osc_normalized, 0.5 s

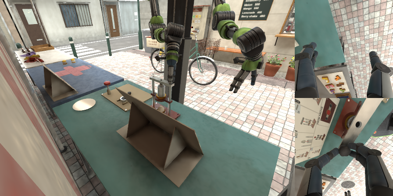R 681 -39 1057, 0 0 -100, -100 5 0, 21, tips 0 -20 143, 12 18 145, -12 18 146. L 660 325 1032, 0 0 -100, -58 82 0, 126, tips 0 75 145, 12 -74 147, -12 -74 147. Base. Camera 1359 -35 1358, -84 -17 -52, -17 98 -4

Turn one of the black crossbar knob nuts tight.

[-0.001, -0.001, 0.002, 0.001, -0.002, -0.728, 0.91, 0.000, 0.011, 0.002, 0.000, -0.014, -0.002, 0.000, -0.013, -0.001, 0.000, 0.000, 0.000, 0.000, 0.000, 0.000, -1.00, 0.000, 0.000, 0.000, 0.000, 0.000, 0.000, 0.000, 0.000, 0.000, 0.000, 0.000, 0.000]
